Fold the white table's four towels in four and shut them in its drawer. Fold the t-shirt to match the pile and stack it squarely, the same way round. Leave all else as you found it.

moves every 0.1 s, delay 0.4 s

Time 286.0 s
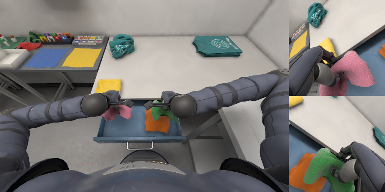C557 R526623312500600500498500600017t515534623i520565625m504565625r487562622l472563609e606566303 L467624312500600500503500400016t517467624i521436626m504436625r487441622l473441609e389592277 E500556

R500529500 L500531500
R500520500 L500521500
R500511500 L500510500
hold
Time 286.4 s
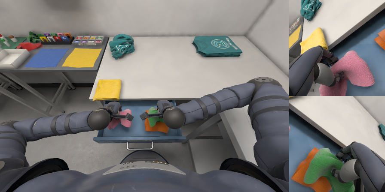C557 R523638309500600500498500600017t515534623i520565625m504565625r487562622l472563609e601576304 L466642308500600499503499400016t517468624i521436626m504436625r487441622l473441609e387597269 E500556

L500500500
hold
hold
hold
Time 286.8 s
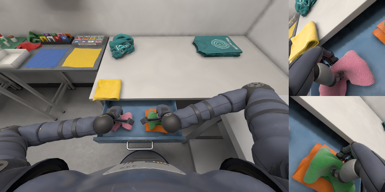C557 R523648309500600500498500600017t515533623i520565625m504565625r487562622l472563609e601580302 L466652308500600499503499400016t517468624i521436626m504436625r487441622l473441609e387600266 E500556

hold
R500503500 L500503500
R500507500 L500506500
R500511500 L501510500e501501500
R500513500 L501512500e501501500
R500514500 L501513500e502503499
R500514500 L501513499
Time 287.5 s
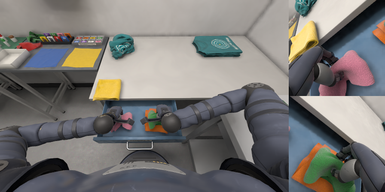C557 R523649309500600500498500600017t515534623i520565625m504565625r487562622l472563609e600581302 L466653308500600499503499400016t517468624i521436626m504436625r487441622l473441609e387600265 E500556

R501511501t502517494 L501511500
R501508500 L500507500t500481493
R500506500 L500504500
R500505500
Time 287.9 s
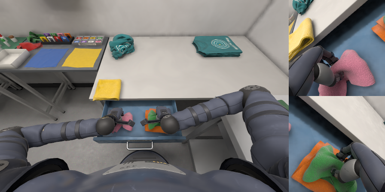C557 R523654309500600500498500600017t515534623i520565625m504565625r487562622l472563609e600583301 L466658308500600500503500400016t517467624i521436626m504436625r487441622l473441609e388601265 E500556

hold
hold
hold
hold
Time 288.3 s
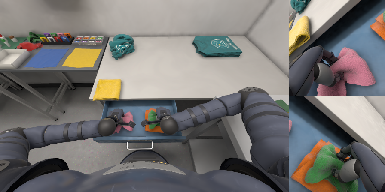C557 R523656310500600501498499600016t515534623i520565625m504565625r487562622l472563609e600585301 L467660308500600500503500400016t517467624i521436626m504436625r487441622l473441609e388602265 E500556

Rt502515495m500496499r500499500 Lt499483494i499511496m500506498r500501500l500499500
Rt501507498i500495499m500498499r500501500l500502500 Lt499492497i499506498m500503499r500497500l500496500
Rt500497500i501499500m499500500r500503500l500504500 Lt498502500i500501500m500499500r500494500l500492500
Rt500494501i501501501r500504500l500505500 Lt498505500i500499500m501498500r500493500l500492500
Rt500495501m500500501 Lr501494500
Rt501496501r500502500 L499502500t497502500i500500499
Rt501494501i500503500m500503501r500505500l500503500 Lt497504500i500498499m500496499r500496500l500496500
Rt501494501i500504500m500504500 Li500497499
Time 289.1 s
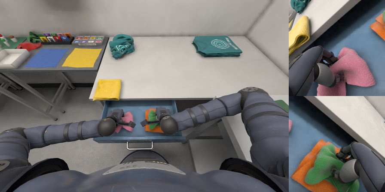C557 R523656310500600501498499600019t515531624i521565625m504566625r487564622l472566609e600585301 L467660308500600500503500400020t517470624i521434626m504435626r487437622l473436609e389602265 E500556

Rt501494501i500504500m500504500r500504499 Lm500496500
Ri500503500m500503500r500501500 Lt498502500
Rt500493500i500505500m500505500r500502500l500503500 Lt499504500i501497500m500496500r500498500l500497500
Rt500493500i500505500m500505500 Lt499505500i501497500m500496500
